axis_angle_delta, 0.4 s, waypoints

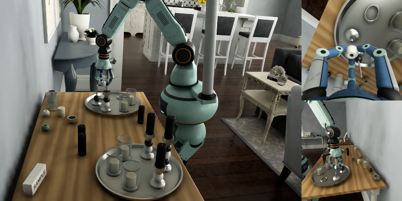R 387 -170 109, 0 0 -100, -20 98 0, 30, tips 0 -23 146, 20 12 145, -20 12 146. Base. Camera 488 1328 650, -24 -89 -39, -97 22 9

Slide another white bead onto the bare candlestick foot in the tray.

position: -0.4 -0.5 -0.4; rotation: -0.12 0.95 -0.30 0.2; gripper: 1.5; thumb: 0.0 0.6 -0.2; index: -0.5 -0.4 -0.2; middle: 0.6 -0.4 -0.2
base: 0.0 0.0 0.0
